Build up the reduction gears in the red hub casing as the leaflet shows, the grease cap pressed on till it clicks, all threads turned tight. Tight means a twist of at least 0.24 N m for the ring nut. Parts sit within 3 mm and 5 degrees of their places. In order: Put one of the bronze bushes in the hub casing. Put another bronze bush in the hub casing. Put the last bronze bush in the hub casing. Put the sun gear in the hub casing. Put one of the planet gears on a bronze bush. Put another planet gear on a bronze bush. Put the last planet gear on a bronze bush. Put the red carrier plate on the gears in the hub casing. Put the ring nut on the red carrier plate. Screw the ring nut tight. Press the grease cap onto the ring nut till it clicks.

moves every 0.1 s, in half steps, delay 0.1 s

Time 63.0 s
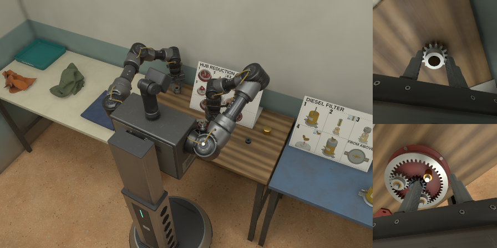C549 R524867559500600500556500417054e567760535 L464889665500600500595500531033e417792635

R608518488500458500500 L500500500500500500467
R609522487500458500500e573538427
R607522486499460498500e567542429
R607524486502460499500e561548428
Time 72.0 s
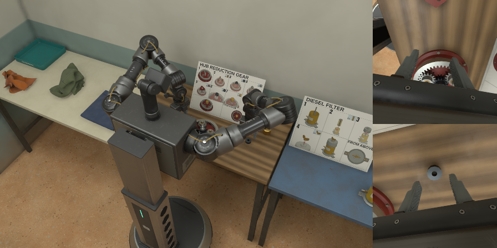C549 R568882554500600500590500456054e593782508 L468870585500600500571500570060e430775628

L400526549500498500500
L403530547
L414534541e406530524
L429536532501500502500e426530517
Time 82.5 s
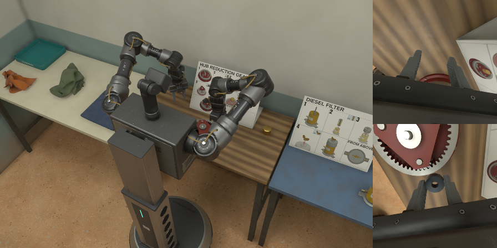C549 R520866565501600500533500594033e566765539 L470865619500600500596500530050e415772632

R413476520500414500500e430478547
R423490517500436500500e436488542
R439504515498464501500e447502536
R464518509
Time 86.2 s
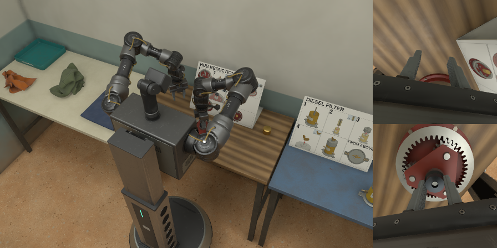C549 R503871568501600500510500400033e556776552 L470865619500600500596500530050e415772632

R499504498501626502500
R499504498501626502500e497500500
R499504498500626500500e493486500
R499504498502626499500
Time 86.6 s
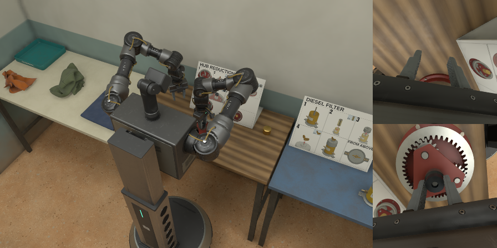C549 R503871568500600500424500435033e555776552 L470865619500600500596500530050e415772632

R499504498502620499500
R499504498500580500500
hold
hold
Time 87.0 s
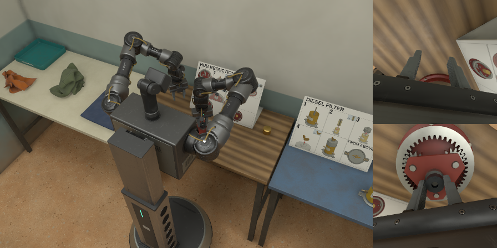C549 R503871568500600500401500485033e556776552 L470865619500600500596500530050e415772632

hold
R500500500
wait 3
R500500500500500500511
hold
hold
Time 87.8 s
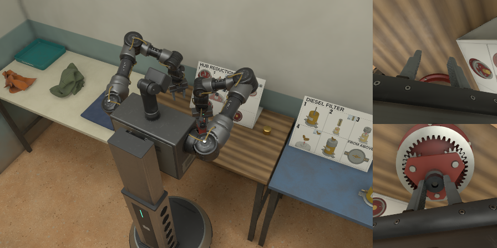C549 R503871568500600500401500485044e556777552 L470865619500600500596500530050e415772632

hold
R500500500500498500500 L500500500
R499502498500462500500
R499502498500414500500
R499502498500382500500
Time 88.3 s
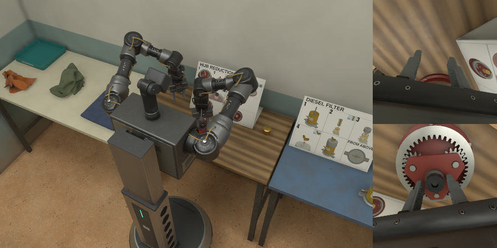C549 R503871568500600500405500470044e555777552 L470865619500600500596500530050e415772632

R500500500500374500500e499488498
R500500500500372500500
R500500500500374500500
R500500500500372500500e494488499
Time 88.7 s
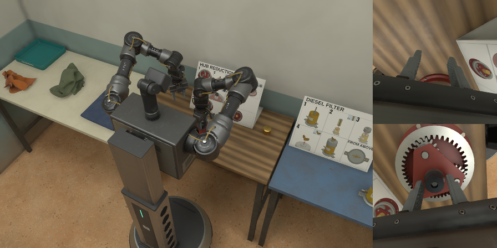C549 R503872568500600500461500408044e555775552 L470865619500600500596500530050e415772632

R500498500500374500500
R500498500500372500500
R499500498500372500500
R500500500500372500500e494488499
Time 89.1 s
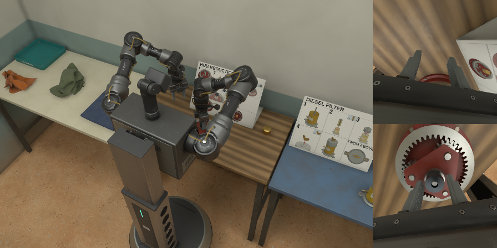C549 R503871568500600500545500411044e554773552 L470865619500600500596500530050e415772632

R500500500499372498500
R500498500499372498500
R499498498500372500500
R500498500500372500500e496486498
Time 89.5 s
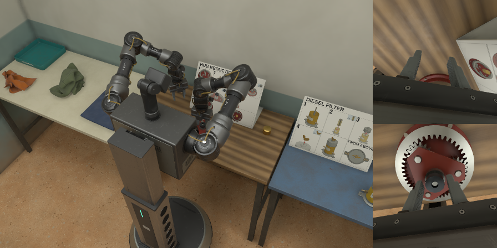C549 R503871568501600500597499477044e553771552 L470865619500600500596500530050e415772632

R500500500500372500500
R500500500500374500500
R500500500498372501500e496490498
R500500500500372500500
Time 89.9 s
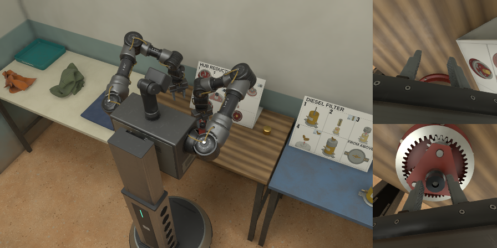C549 R503871568500600500580500560044e552769552 L470865619500600500596500530050e415772632

R500498500500372500500
R500498500500372500500e492488499
R500498500500372500500
R500500500500372500500
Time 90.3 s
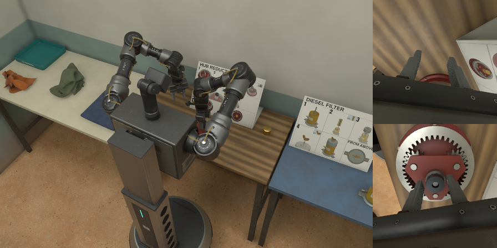C549 R503871568500600500506500600044e551766551 L470865619500600500596500530050e415772632

R500500500500374500500
R500500500499412498500e493490500
R500498500499458498500
hold
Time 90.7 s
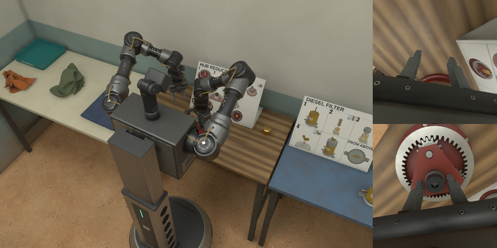C549 R503871568500600500439500580044e549765551 L470865619500600500596500530050e415772632

hold
hold
R502502499500500500460
R502502499500500500460
R499500498500500500460
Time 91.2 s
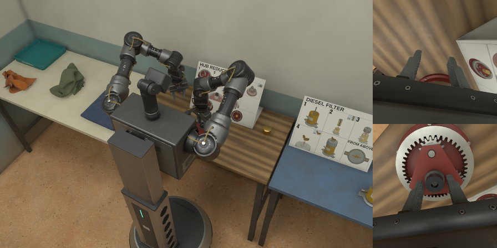C549 R503871568501600500438501578042e549765551 L470865619500600500596500530050e415772632

R499500498500500500465
hold
hold
R499500498500518500500
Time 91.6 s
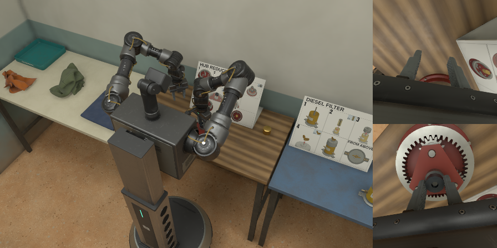C549 R503871568501600500438500578033e549765551 L470865619500600500596500530050e415772632

R499500498501562502500
R499500498501604502500
R499500498501624502500e507506500
R499500498501628502500
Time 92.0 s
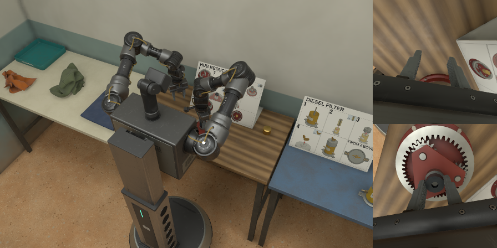C549 R503871568500600500491500600033e550766551 L470865619500600500596500530050e415772632

R499500498501628502500
R499500498502628499500
R499500498502630499500e506508501
R499500498502630499500
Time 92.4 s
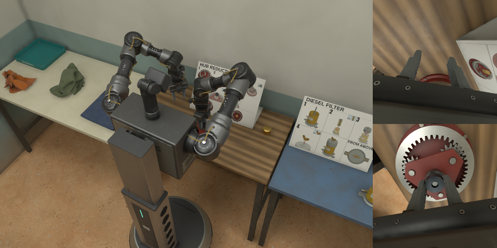C549 R503871568500600499562500579033e552768552 L470865619500600500596501530050e415772632

R499500498502630499500
R499500498502630499500e506508501
R499500498502628499500
R499500498502628499500
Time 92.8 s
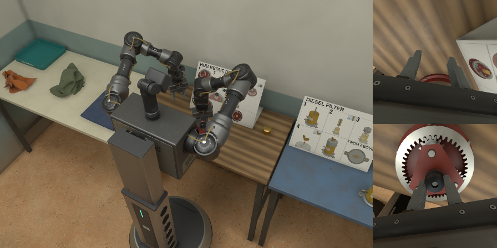C549 R503871568500600499600500503033e553770552 L470865619500600500596500530050e415772632

R499500498502630499500e501506502
R499500498500630500500
R499500498500628500500
R499500498500628500500
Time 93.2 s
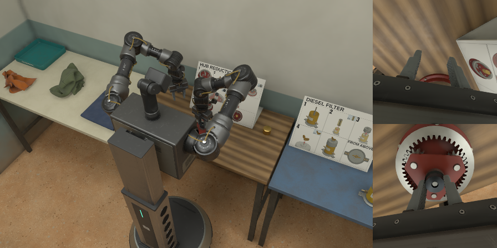C549 R503871568500600500558500418033e554772552 L470865619500600500596500530050e415772632

R499500498500628500500e503508500
R499500498500628500500
R499498498500628500500
R499498498500628500500
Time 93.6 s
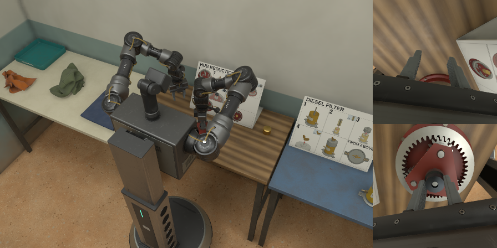C549 R503871568500600500474500403033e555775552 L470865619500600500596500530050e415772632

R499498498502626499500e500506503
R499498498502628499500
R499498498500628500500
R499498498500610500500
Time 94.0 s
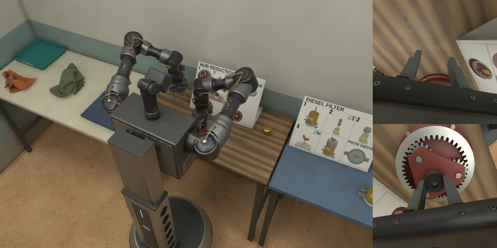C549 R503871568500600500415500448033e555776552 L470865619500600500596500530050e415772632

R499498498502566499500e498500501
hold
hold
hold
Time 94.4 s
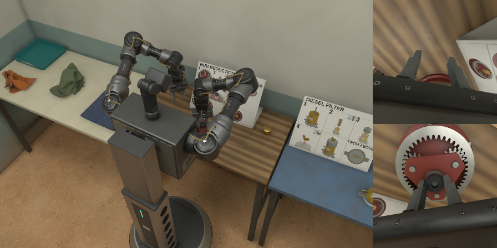C549 R503872568500600500401500485033e556777552 L470865619500600500596501530050e415772632

R499498498500500500511
hold
hold
hold
R500500500500480500500
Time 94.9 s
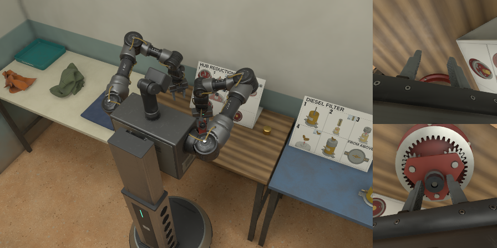C549 R503871568500600500401500485044e556777552 L470865619500600500596500530050e415772632

R501500502500436500500
R501500502500396500500e494488499
R500500500500376500500
R499500498500372500500
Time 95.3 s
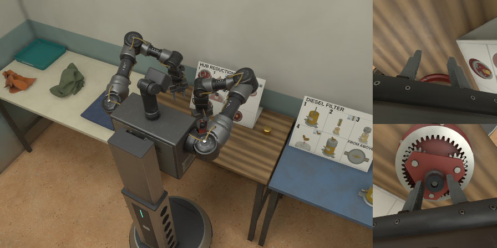C549 R503871568500600500413500450044e556776552 L470865619500600500596500530050e415772632

R499500498499372498500
R500500500500374500500e493488500
R500500500500374500500
R500500500500372500500
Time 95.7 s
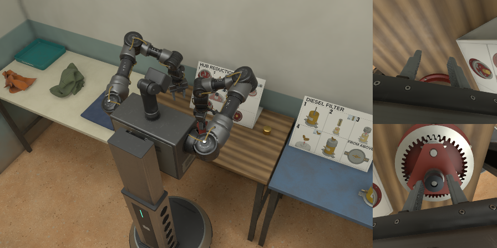C549 R503871568500600500493500400044e554774552 L470865619500600500596500530050e415772632

R500500500500372500500
R500498500500372500500e494488499
R500498500500372500500
R500500500500372500500
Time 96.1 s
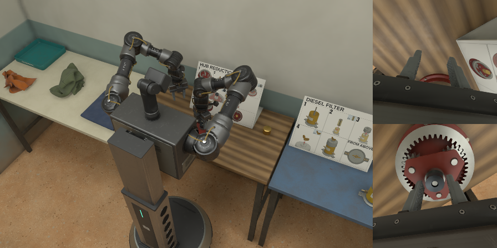C549 R503871568500600500572500431044e554772552 L470865619500600500596500530050e415772632

R500500500500372500500e494490499
R500500500500372500500
R500500500500374500500
R499500498500372500500e494488499
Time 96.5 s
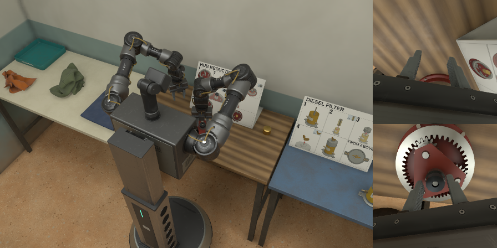C549 R503871568500600500599500510044e553770552 L470865619500600500596500530050e415772632

R500500500500372500500
R500498500500372500500
R502498499500372500500
R502500499500372500500e492486499
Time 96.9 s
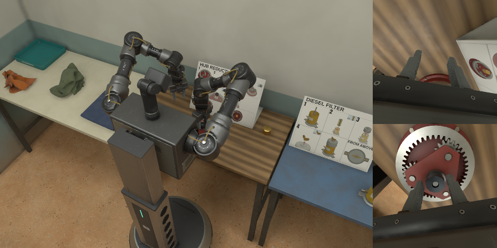C549 R503871568500600500556500583044e552768552 L470865619500600500596500530050e415772632

R500500500500374500500
R500500500499374498500
R497500500500372500500
R500500500500390500500
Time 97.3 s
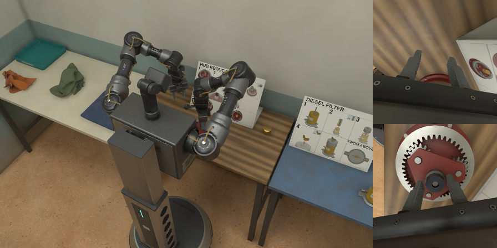C549 R503871568501600500472500596044e550766552 L470865619500600500596500530050e415772632

R500500500500436500500
R502498499500476500500
R500498500
hold
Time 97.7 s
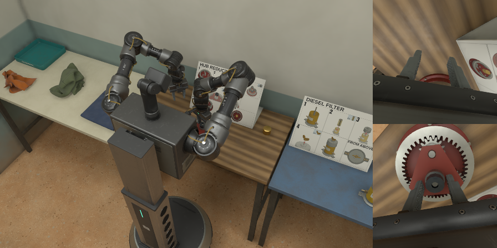C549 R503871568500600500437500578044e550766551 L470865619500600500596500530050e415772632

R500500500500500500460
R500500500500500500460
R500500500500500500460
R500500500500500500490
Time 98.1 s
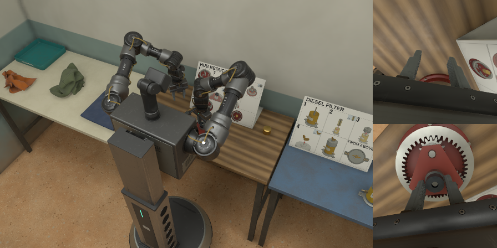C549 R503871568500600500437500578034e550766551 L470865619500600500596500530050e415772632

R500500500500504500490
R500500500500540500490e496498501
R500500500500586500500
R500500500500618500500
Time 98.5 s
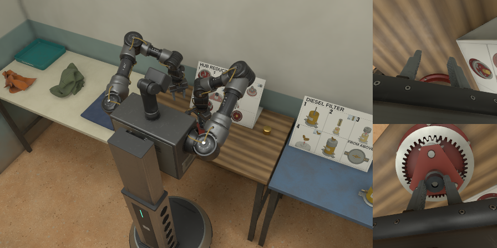C549 R503871568500600500451500587033e550766551 L470865619500600500596500530050e415772632

R500500500500628500500
R500500500500628500500e506510501
R502500499500628500500
R500500497500628500500e504506499
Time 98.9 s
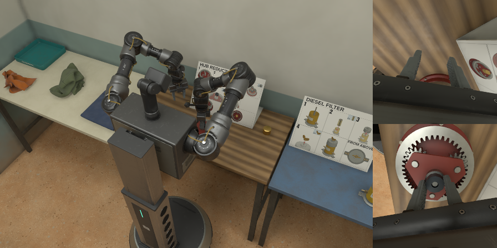C549 R503871568500600500523500597033e551768552 L470865619500600500596500530050e415772632

R500500497500628500500
R500500497500628500500
R500500497500628500500e506510501
R500500497502628499500
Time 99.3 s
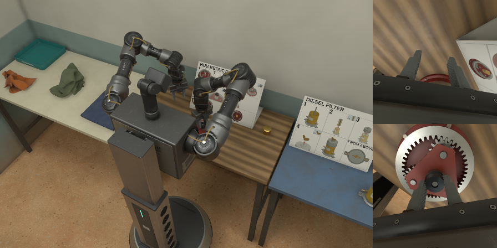C549 R503871568500600500594500535033e553770552 L470865619500600500596500530050e415772632

R499500498502628499500
R498500497500628500500e503506500
R498500497500628500500
R498500497500628500500
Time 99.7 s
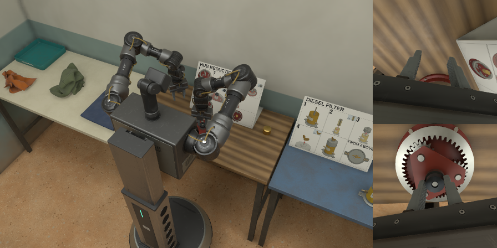C549 R503871568500600500592500460033e553771552 L470865619500600500596501530050e415772632

R498500497500628500500
R498500497500628500500e506510501
R498500497501626502500
R496500498502628499500
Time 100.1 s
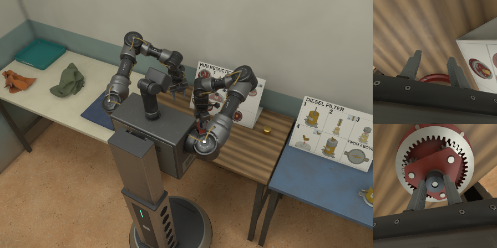C549 R503872568500600500518500402033e555774552 L470865619500600500596500530050e415772632

R497500500502628499500e504510502
R497500500501628502500
R497500500501628502500e504508499
R497500500503628500500
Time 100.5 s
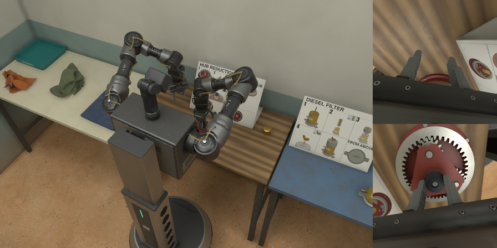C549 R503872568501600499445500417033e555776552 L470865619500600500596500530050e415772632

R497500500503624500500
R497500500503590500500
R498500501500542500500
hold
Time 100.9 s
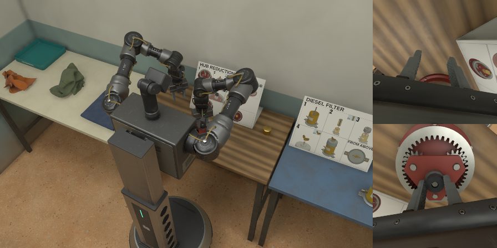C549 R503872568500600500401500483033e556778552 L470865619500600500596501530050e415772632

hold
R498500501500500500500
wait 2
R498500501500500500511
hold
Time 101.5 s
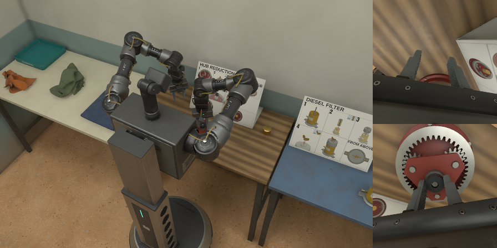C549 R503872568500600500401500486033e556778552 L470865619500600500596500530050e415772632

hold
hold
hold
hold
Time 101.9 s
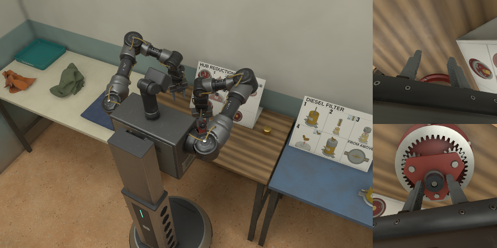C549 R503872568500600500401500486044e556778552 L470865619500600500596500530050e415772632

R500500497500482500500
R500500497500436500500e499490498
R500500500500396500500
R500500500500376500500
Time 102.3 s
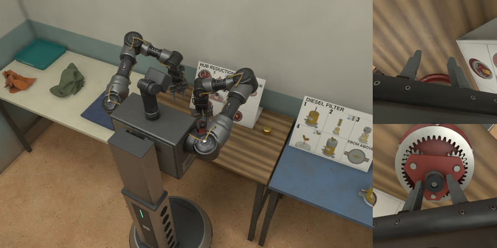C549 R503872568500600500413500451044e555777552 L470865619500600500596500530050e415772632

R500498500500372500500e494488499
R500498500500372500500
R500500500500374500500
R500500500500372500500e494490499
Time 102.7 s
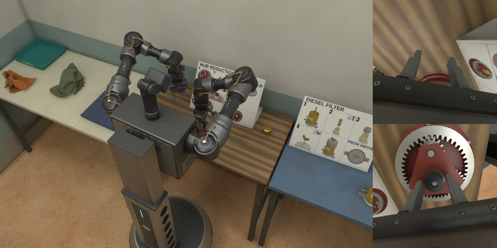C549 R503872568500600500482500402044e555775552 L470865619500600500596500530050e415772632

R500500500500372500500
R500500500500372500500
R500500500500372500500e493488500
R500500500500372500500
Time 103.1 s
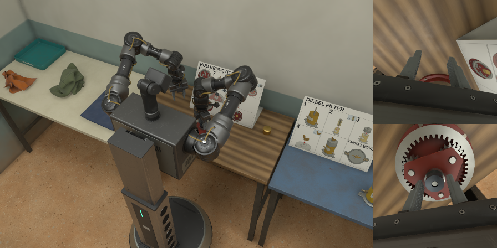C549 R503872568500600500564500423044e554773552 L470865619500600500596500530050e415772632

R500498500500372500500
R499500498500374500500
R500500500500374500500e490488500
R502500499500372500500
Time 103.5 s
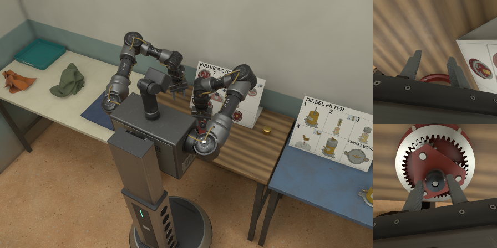C549 R503872568500600500600500499044e553771552 L470865619500600500596500530050e415772632

R500498500500372500500
R499500498500374500500
R500500500500372500500e490486500
R502500499500372500500
